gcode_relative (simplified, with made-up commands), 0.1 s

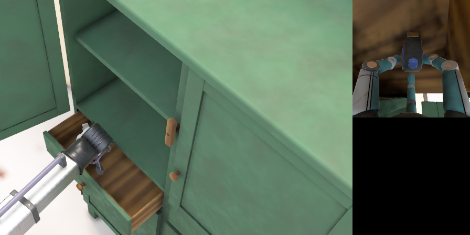R 353 -730 778, 48 -14 -87, 67 70 25, 49, tips 0 -33 147, 28 16 146, -28 16 146. Camera -446 -317 2176, 42 -41 -81, -62 -78 8

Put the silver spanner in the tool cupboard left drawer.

G91 G1 X-0.1 Y0.1 Z11.1 A0.0 B0.0 C0.0 S49.5
